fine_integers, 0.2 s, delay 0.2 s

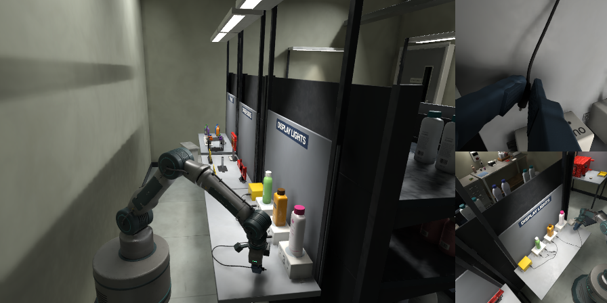R 215 -562 45, 30 14 -94, 85 42 33, 9. Base. Camera -543 -1043 776, 73 62 -29, 65 -76 2
21543,-56186,4525,15516,24887,4176,948,0,0,0

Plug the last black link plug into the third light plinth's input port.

25411,-59771,3475,10883,27773,4613,532,2,-2,0
